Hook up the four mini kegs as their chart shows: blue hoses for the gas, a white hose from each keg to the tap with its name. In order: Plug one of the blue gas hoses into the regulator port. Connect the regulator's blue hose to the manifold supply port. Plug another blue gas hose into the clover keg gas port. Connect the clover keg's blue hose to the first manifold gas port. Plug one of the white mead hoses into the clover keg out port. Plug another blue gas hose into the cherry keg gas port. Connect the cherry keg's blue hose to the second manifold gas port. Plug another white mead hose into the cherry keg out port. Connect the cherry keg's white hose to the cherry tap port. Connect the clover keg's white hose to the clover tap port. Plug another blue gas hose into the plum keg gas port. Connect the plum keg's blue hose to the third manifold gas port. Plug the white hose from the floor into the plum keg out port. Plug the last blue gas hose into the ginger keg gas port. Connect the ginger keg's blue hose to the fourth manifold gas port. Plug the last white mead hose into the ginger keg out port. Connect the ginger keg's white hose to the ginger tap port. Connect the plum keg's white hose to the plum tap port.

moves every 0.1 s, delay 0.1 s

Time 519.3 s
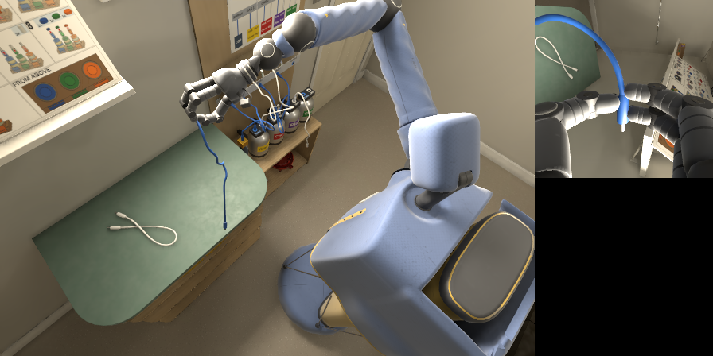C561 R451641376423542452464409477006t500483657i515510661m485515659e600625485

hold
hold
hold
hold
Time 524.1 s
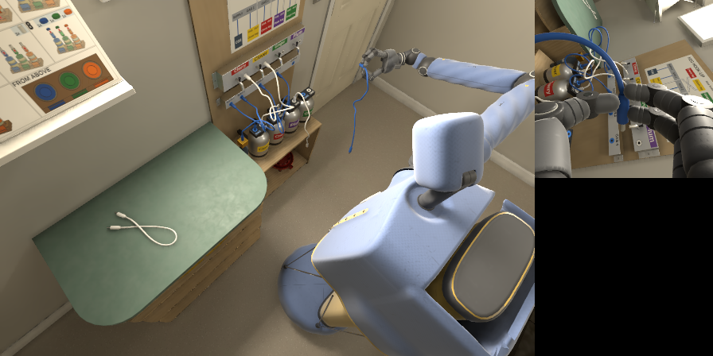C561 R625717533404515478478409535006t500483657i515509660m485515659e748658442

R519521519502505482500e497486501
R519520518502505483500e495485503
R518520518502505482500e491484508
R518521519502506482500e489483510
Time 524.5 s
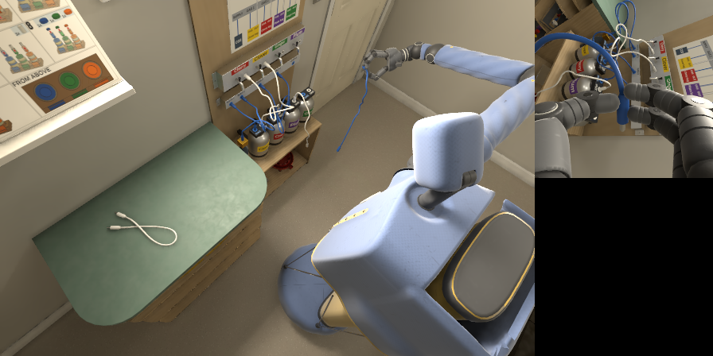C561 R633727542408537485460415535006t500483657i515509660m485515659e747652443

R518521519502506483500
R519522519502506483500
R520524521503507482500
R521526522504508480500
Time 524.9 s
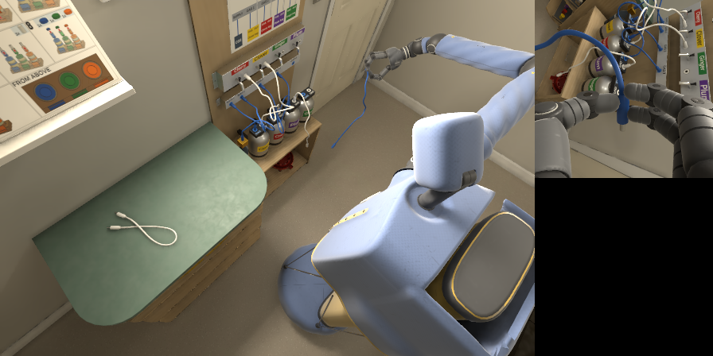C561 R640738551419558494444425536006t500483657i515509660m485515659e742646446

R522527524504509479500
R520529524505510479500e483490516
R518533523506511478500
R514535521506513478500
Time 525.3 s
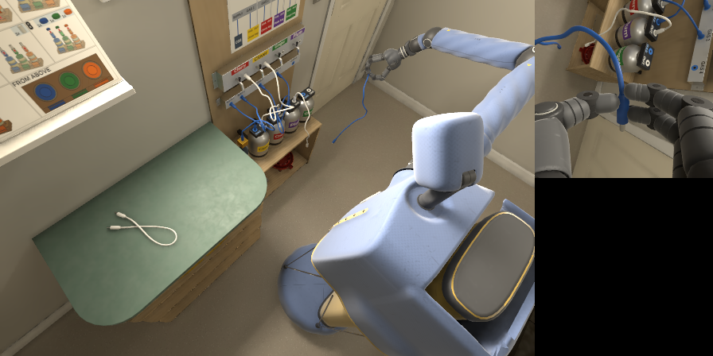C561 R649752563439578509430441540006t500483657i515509660m485515659e735641452

R509535519505515481500
R503530515504516490500
R498523512502518501500
R492514507499519512500e508520498
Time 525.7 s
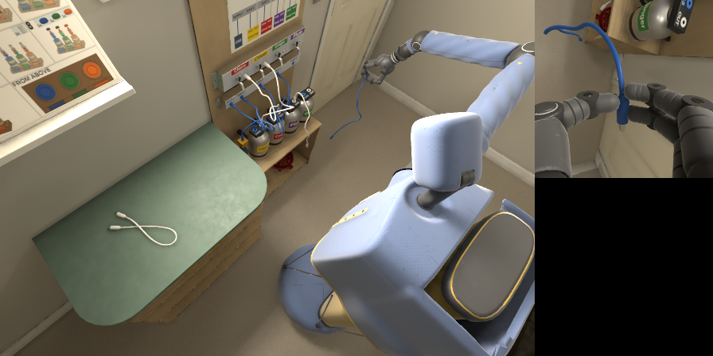C561 R652766570454586524432449553006t500483657i515509660m485515659e734646455

R485507503497519522500e506508496
R479503498496519528500e506508496
R473503493495518530500e509520496
R468504490493516532500e510533498
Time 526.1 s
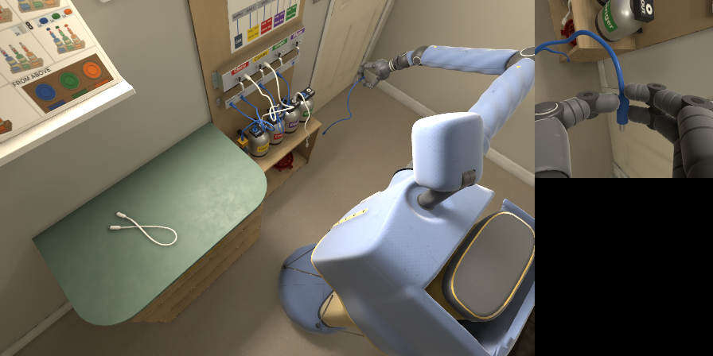C561 R644768571438572531463438569006t500483657i515509660m485515659e736647454

R465505489492514533500
R463505489490513533500
R463504489489511533500
R462504490489509533500
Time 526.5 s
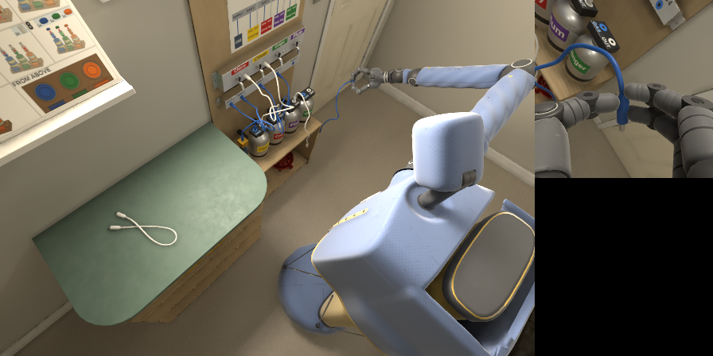C561 R628770567417543537509445583006t500483657i515509660m485515659e739663454

R461504492488507534500
R459505494488505532500
R458506496488502529500
R458506498489500523500
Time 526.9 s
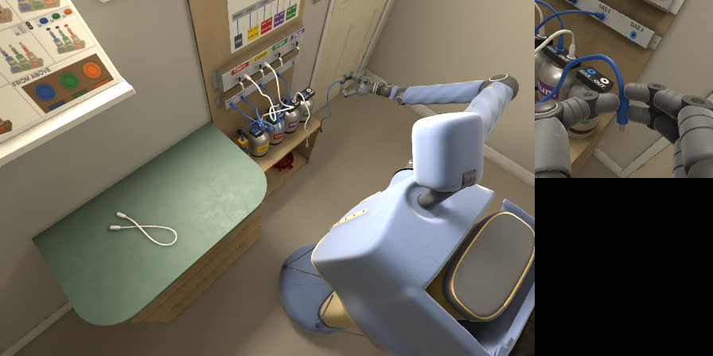C561 R613772565409514538533471590006t500483657i515509660m485515659e735685458

R457506500491497517500
R457506501492495511500
R458508502492494508500
R459506503493493505500
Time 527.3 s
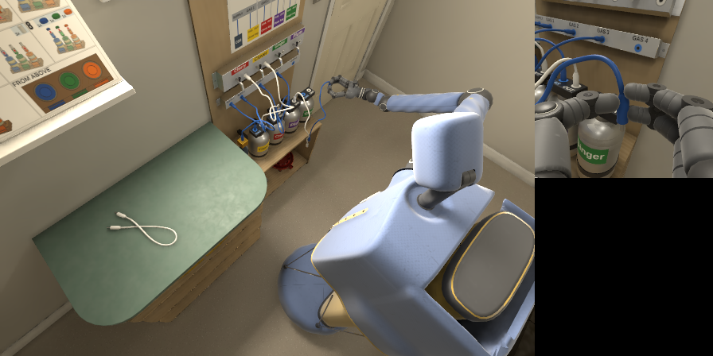C561 R595776565405502531531490595006t500483657i515509660m485515659e727704462

R459506502494493503500
R461503502495493502500
R463501500496493500500
R467498500497493499500
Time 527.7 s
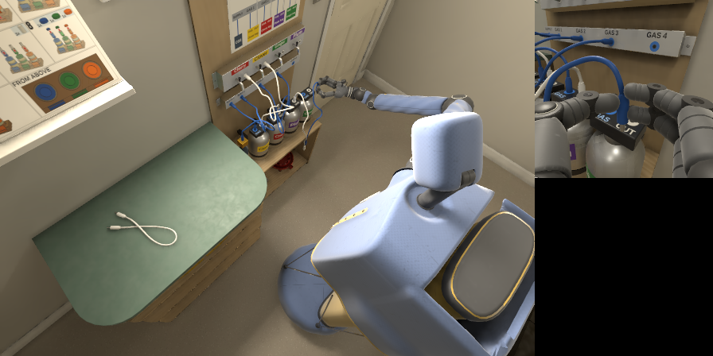C561 R579778566402501521521498598006t500483657i515509660m485515659e718715466

R470497499497493498500
R475499498497494498500
R479498497498495499500
R483499496499497499500
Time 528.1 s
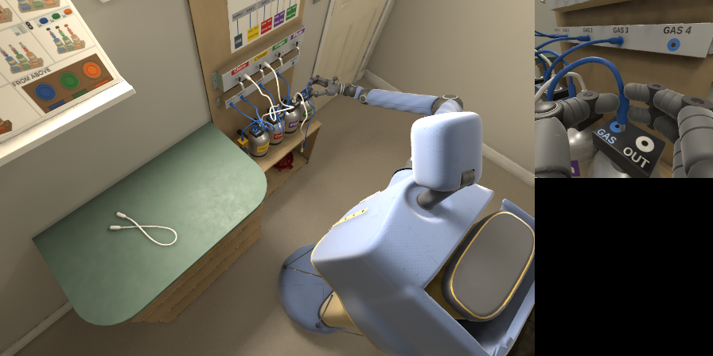C561 R569778565401503513513501599006t500483657i515509660m485515659e713718469

R487498497
R491498497499499499500
R493497497
hold
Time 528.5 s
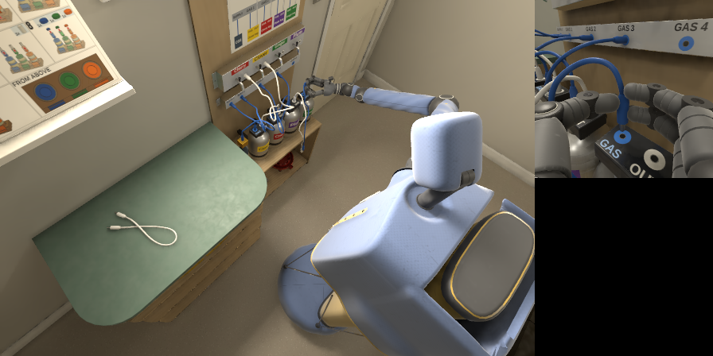C561 R564778564401504510510502599006t500483657i515509660m485515659e710720470

R498498499
hold
hold
hold
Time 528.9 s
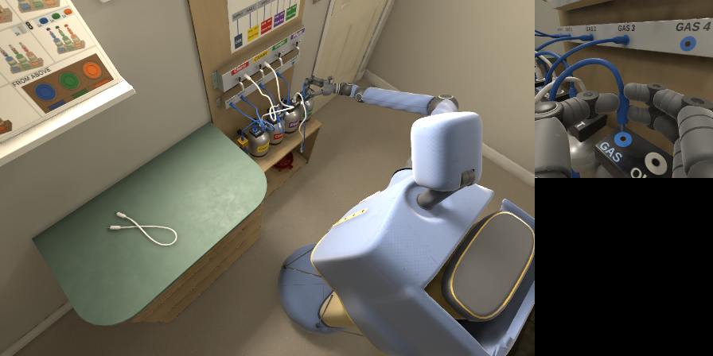C561 R563778564401504510510502599006t500483657i515509660m485515659e710720471

hold
hold
R500497499
hold
hold
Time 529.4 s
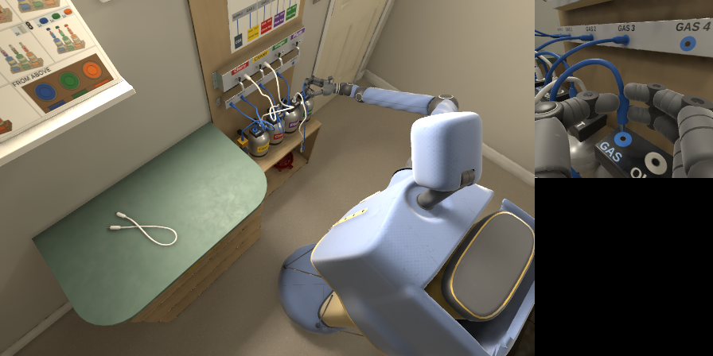C561 R563778564401504510510502599006t500483657i515509660m485515659e710720471

hold
hold
hold
hold
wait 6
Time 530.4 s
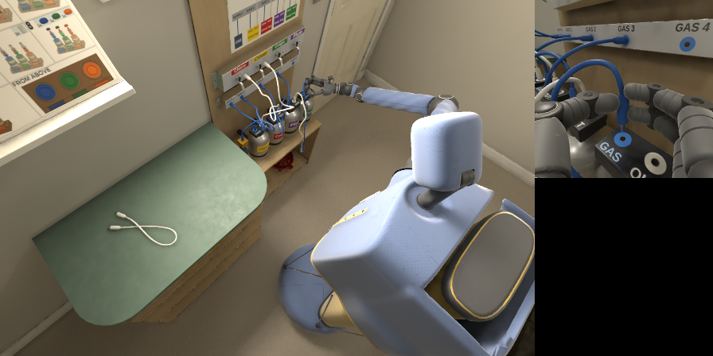C561 R563778564401504510510502599006t500483657i515509660m485515659e710720470

hold
hold
hold
hold
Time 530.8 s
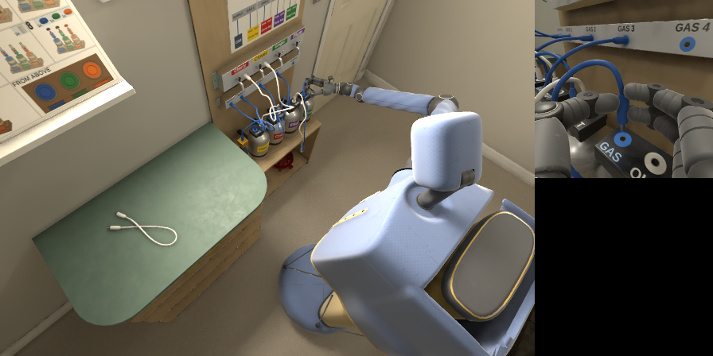C561 R563778564401504510510502599006t500483657i515509660m485515659e710720470

hold
hold
hold
hold
hold
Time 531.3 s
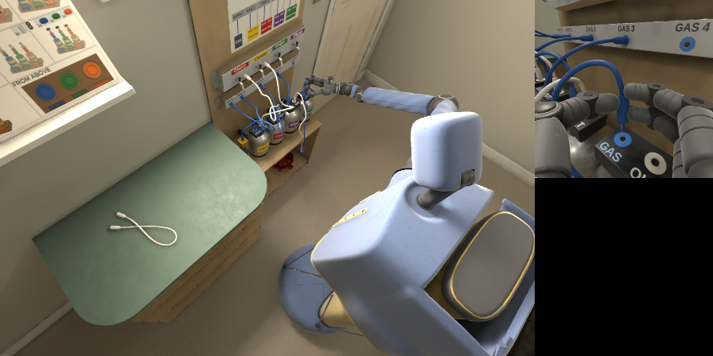C561 R563778564401504510510502599006t500483657i515509660m485515659e710720470

hold
hold
hold
hold
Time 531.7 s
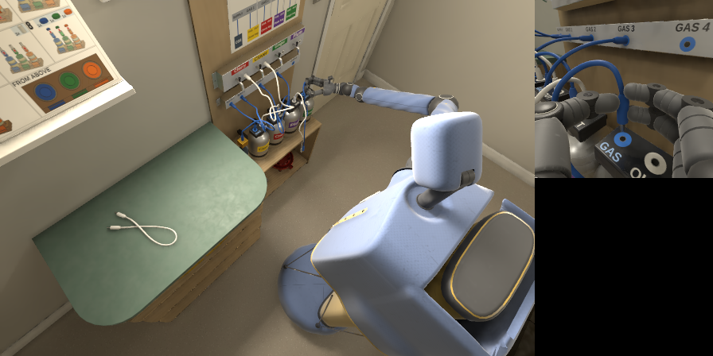C561 R563778564401504510510502599006t500483657i515509660m485515659e710720470

hold
hold
hold
hold
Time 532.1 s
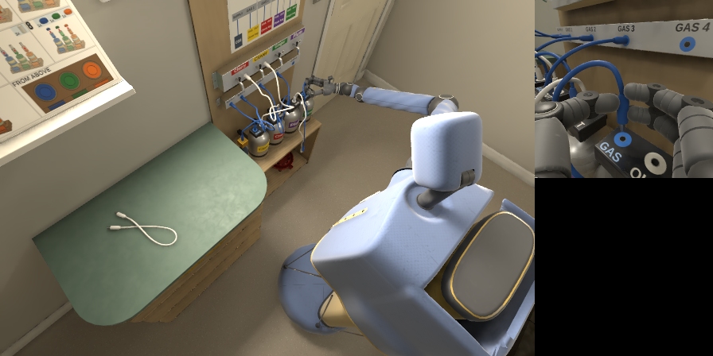C561 R563778564401504510510502599006t500483657i515509660m485515659e710720470

hold
hold
hold
hold
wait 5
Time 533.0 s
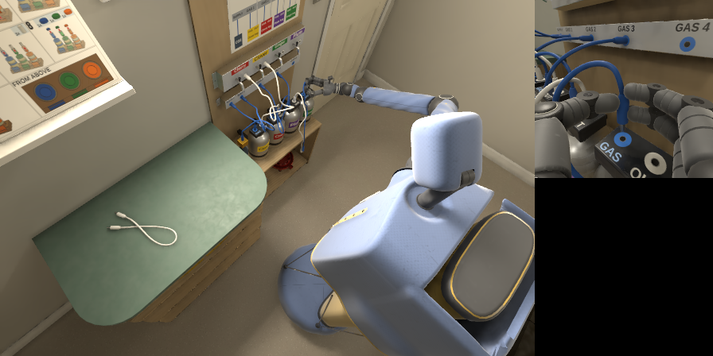C561 R563778564401504510510502599006t500483657i515509660m485515659e710720470

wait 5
R500499499
R500501499500500501500
R499502499500500502500
R499503499500500502500
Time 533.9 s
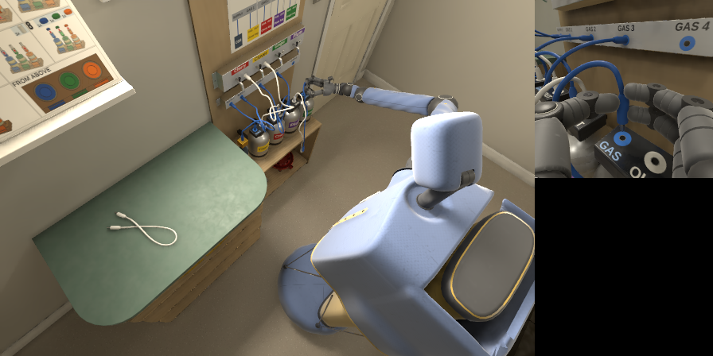C561 R564779564401503510510502599006t500483657i515509660m485515659e709720470

R499503500500500502500
R500502500501501502500
R499502499501501502500
R499503499500500502500
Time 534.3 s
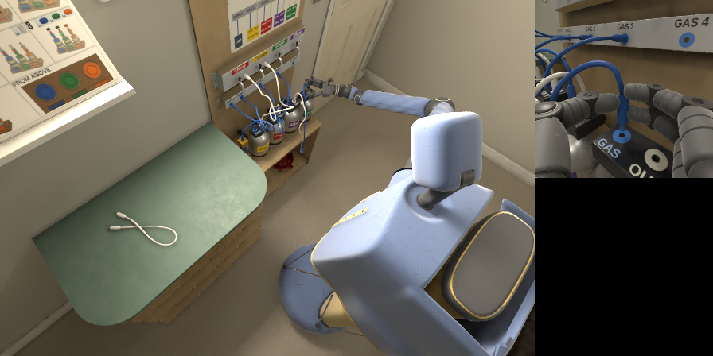C561 R563781564401500510510502599006t500483657i515509660m485515659e708723470

R499503499e494516497
R500503499500500501500e496515496
R500502498e496513497
R500502498e496511497
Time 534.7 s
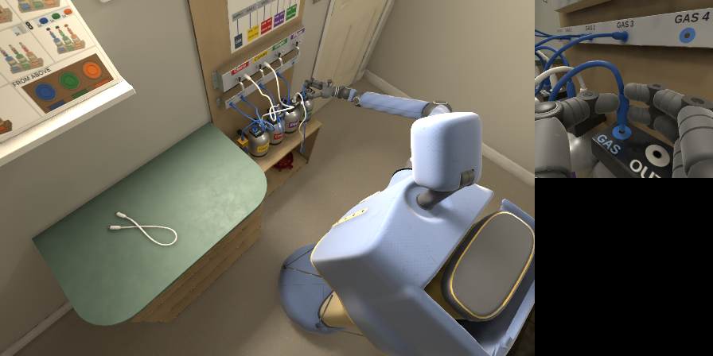C561 R563783564401499510510502599006t500483657i515509660m485515659e707728469

R499502499e495510498
R499503499
R499503499
R499504499
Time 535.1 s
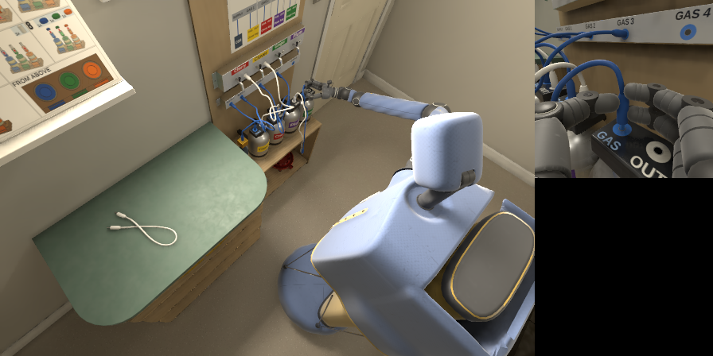C561 R563784564401499510510502599006t500483657i515509660m485515659e706730468

R500505499
R500506499
R500505498
R500506498
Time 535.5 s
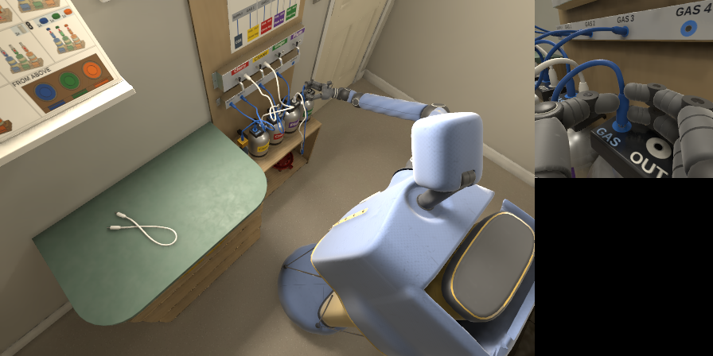C561 R563785564401499510510502599006t500483657i515509660m485515659e706731468

R500508499
R500509499
R500510498
R500512498
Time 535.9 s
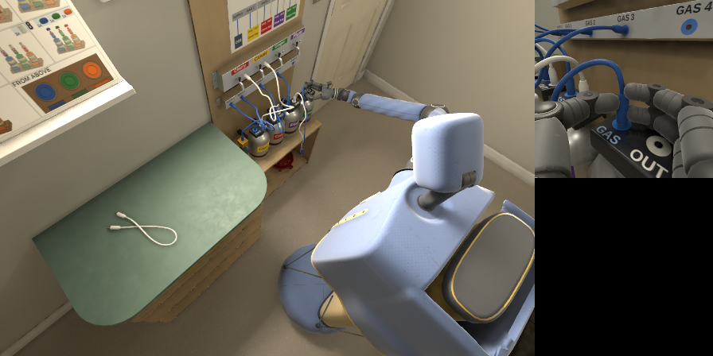C561 R564787564401499510510502599006t500483657i515509660m485515659e705732468

R499509498
R499509498
hold
hold
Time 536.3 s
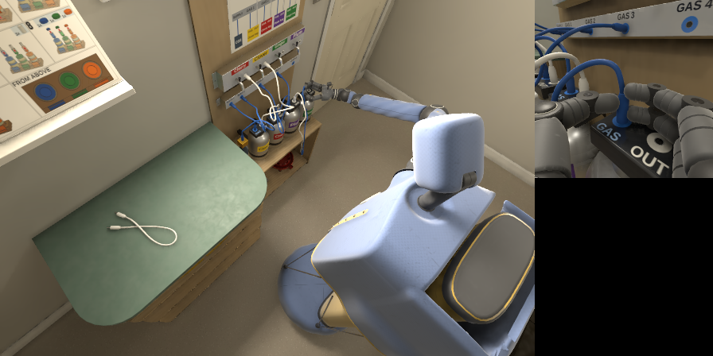C561 R564787565401498510510501599006t500483657i515509660m485514659e705732468

R500505498
R500502498t500516491m500486493
R500502498t500511494i500491494m500491495
Rt500500499i500504498m500501499
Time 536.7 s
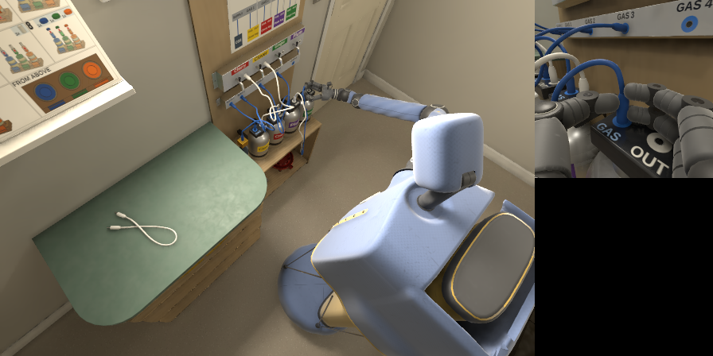C561 R564787565401499510510502599006t500483658i515509660m485515660e706732468

Rt500493501i500513500m500508501
Rt500491501i500514500m500509500
Rt500491502i500512501m500509501
Rt500496501i500505500m500508501
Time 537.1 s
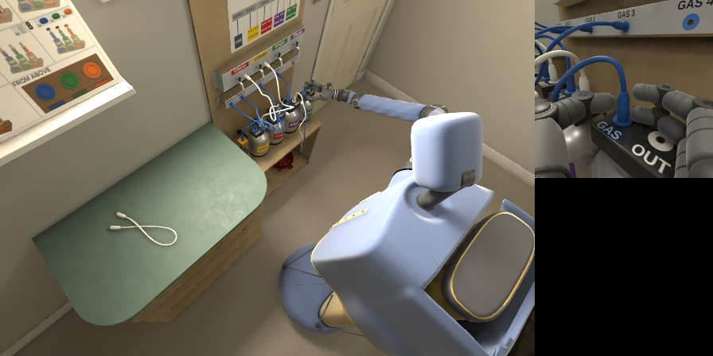C561 R564788564401499510510502599022t500476658i515521660m485521659e706732468

Rt500499500i500501500
R501499499t500501500
R505498499
R510497498t500501500
R518495497
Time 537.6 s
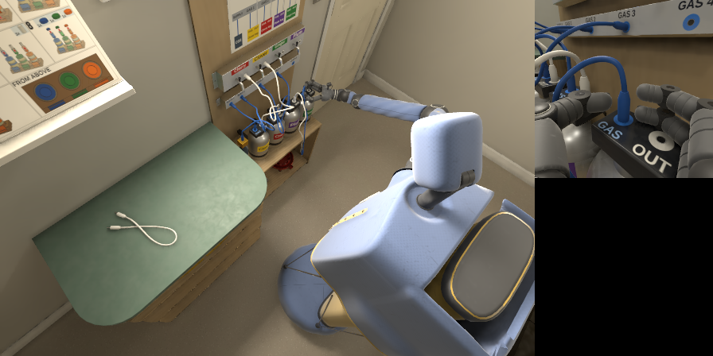C561 R565788564401499510510502599028t500474659i515524660m485526660e707731467

R527492495500499500500t500498500i500502500m500502500e515496491
R538488495502498498500t500498500m500500499e521488490
R547484494504498496500i500501500m500499500e525477492
R556480494505497494500m500498500e529464493
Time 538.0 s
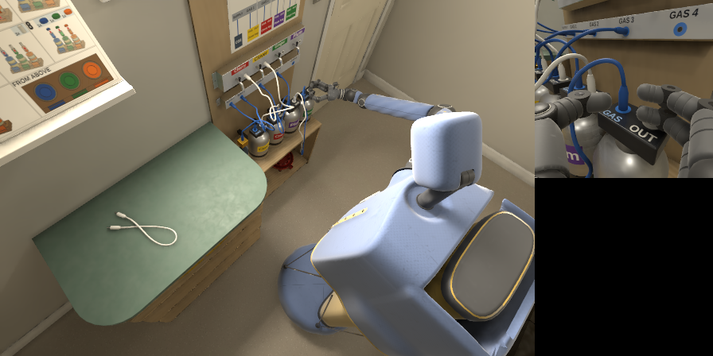C561 R578785563400501509509500600031t500473659i515526660m485527660e717724464

R560480492508495493500e528458494
R559485488514494491500
R553492481521494488500
R545502473530494486500
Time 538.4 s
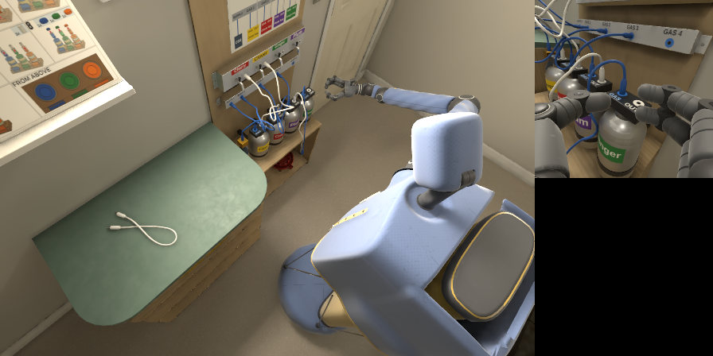C561 R601779560401511504503483599030t500473659i515526660m485526660e729703461

R538509466537493484500
R533516461541491483500
R531518460543489482500
R527520462542487483500
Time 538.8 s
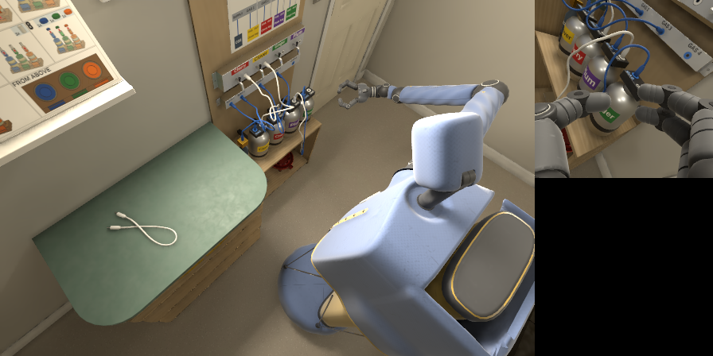C561 R617785546405529507485436575030t500473659i515526660m485526660e736680457

R523521466540486483500
R515525471538485484500
R506529475537483485500
R498533479536481486500
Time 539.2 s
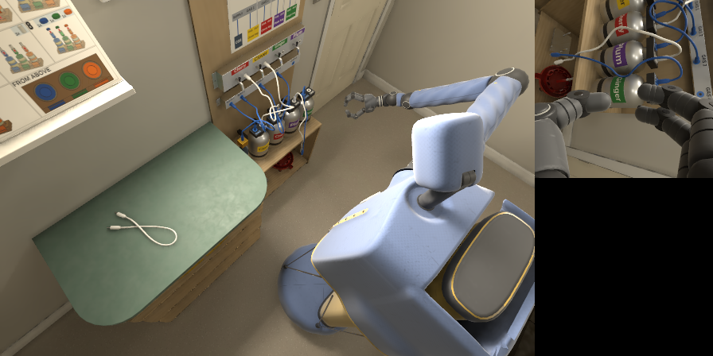C561 R626793535410543510462413530030t500473659i515525660m485526660e738670456

R493535482535479486500
R491536484535478487500
R490537485534477487500
R489537485534476487500
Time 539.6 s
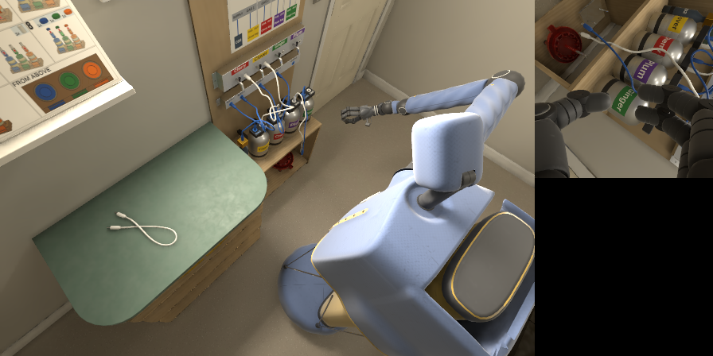C561 R624811527416553511447423465030t500473659i515525660m485526660e737678457

R489537485533475487500
R489536485532474487500
R489536485531474487500
R490536485531474488500
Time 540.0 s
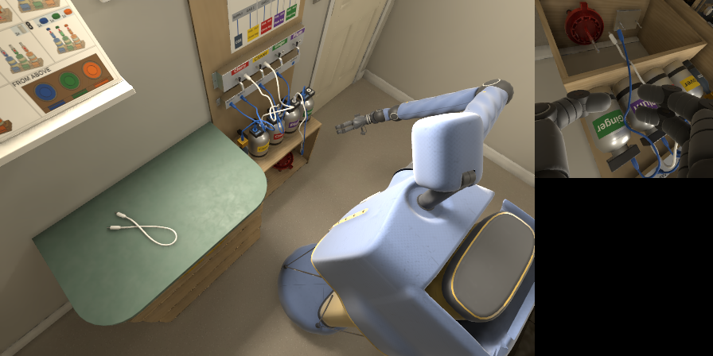C561 R620825522421560509456454423030t500473659i515525660m485526660e736687457

R491533486528476489500
R493524490520482491500
R495513494512489494500
R498505497506495497500
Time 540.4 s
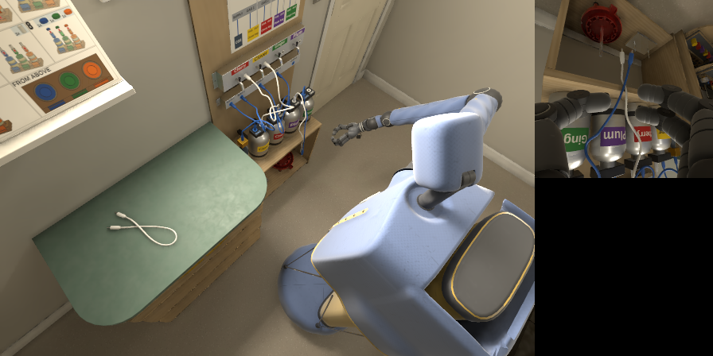C561 R616840517427568509484496401030t500473659i515525660m485526660e734698457

R500500498
hold
hold
R494505498499503501500
